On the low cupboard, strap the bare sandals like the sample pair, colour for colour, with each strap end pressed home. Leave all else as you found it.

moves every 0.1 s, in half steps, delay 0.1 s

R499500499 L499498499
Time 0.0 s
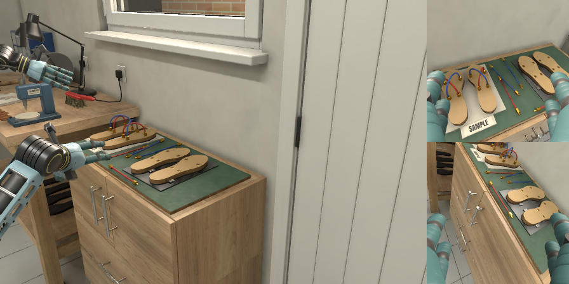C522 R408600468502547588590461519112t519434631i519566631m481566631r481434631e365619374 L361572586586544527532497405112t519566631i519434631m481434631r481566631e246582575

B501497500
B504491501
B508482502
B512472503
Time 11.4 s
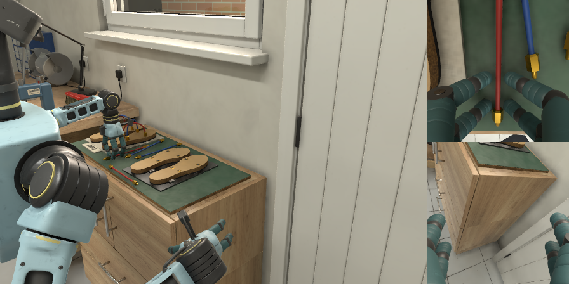C522 R487632423496548588589462525112t519434631i519566631m481566631r481434631e427624335 L399643579500600500567500426010t519513631i519487631m481486632r481514631e343598528

L501502499t500496501i500505500m500506500r500494500
Lt500496501i500505500m500506500r500494500
Lt500495500i500506500m500507499r500494500
Lt500493499i500507499m500508499r500494499
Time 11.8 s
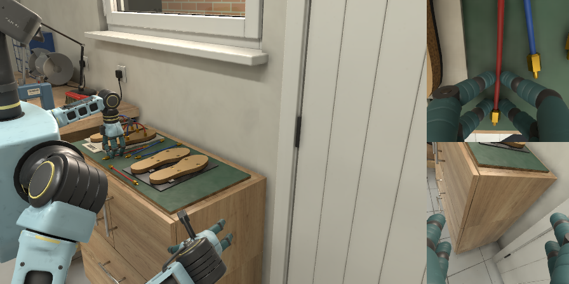C522 R487632423496548588589462525112t519434631i519566631m481566631r481434631e427624335 L399643579500600500567501426003t519509632i519490632m481488633r481508632e343598528

Lt500492499i500509499m500509499r500493499
Lt500497498i500504498m500510498
Lt500497498m500511498
Lm500512497r500493498
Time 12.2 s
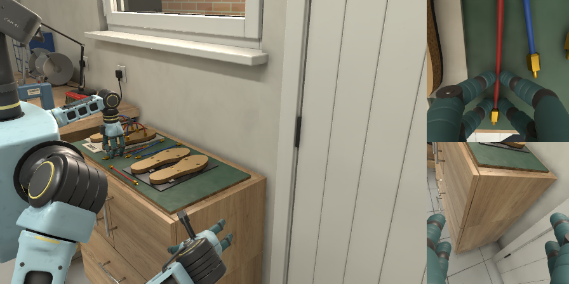C522 R487632423496548588589462525112t519434631i519566631m481566631r481434631e427624335 L399643579500600501567501426002t519509633i519491633m481488634r481507633e343598528

Lt500488495i500517492m500518492r500484492
L501506496499500499500t500474485i500538475m500538474r500463473
Lt500463472i500550453m500551451r500451450
Lt500461468i500552445m500553444r500450443
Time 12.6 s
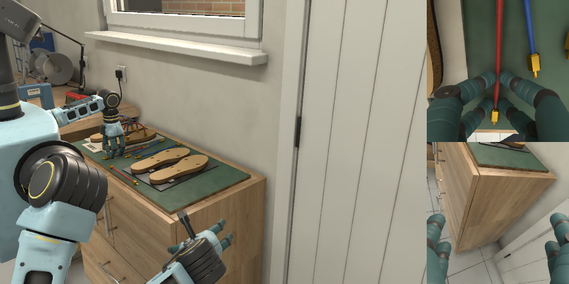C522 R487632423496548588589462525112t519434631i519566631m481566631r481434631e427624335 L399643579499600500567501425001t519508632i519491633m481488634r481506633e343598528

hold
Li500551445
hold
L504496496
L507478495500500497500
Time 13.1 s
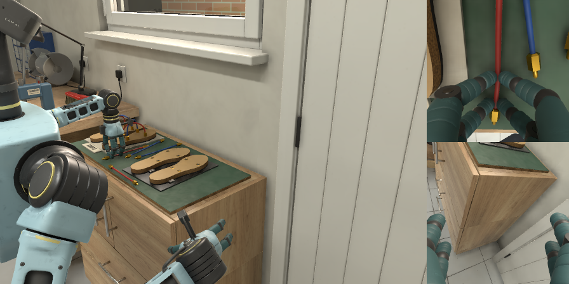C522 R487632423496548588589462525112t519434631i519566631m481566631r481434631e427624335 L399643579499600500567501425000t519508632i519491632m481488634r481506633e344598528

L516454491505500491500
L529430485513502482500
L545422476518504473500
L559426469524504467500
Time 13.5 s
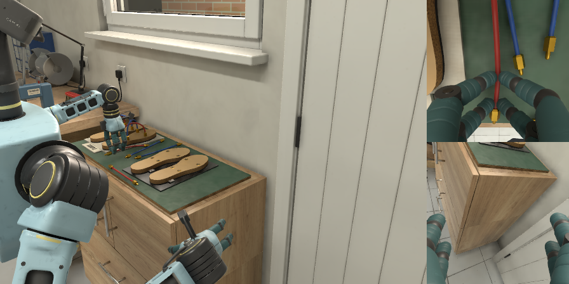C522 R487632423496548588589462525112t519434631i519566631m481566631r481434631e427624335 L402635578505600504566500425001t519508632i519491632m481489634r481506633e342597528

L573436466525504463500
L578444463526504462500e475500492
L584452459526504462500
L585460458527504460500
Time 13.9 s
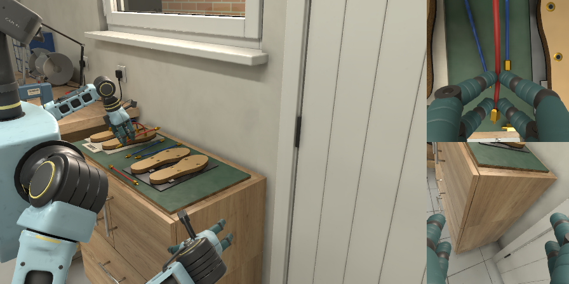C522 R487632423496548588589462525112t519434631i519566631m481566631r481434631e427624335 L415625573525595519564498423000t519508632i519491632m481489634r481506633e338597527

L588466458527506460500
L588470458527506460500
L588474458527506460500
L588478458529504461500
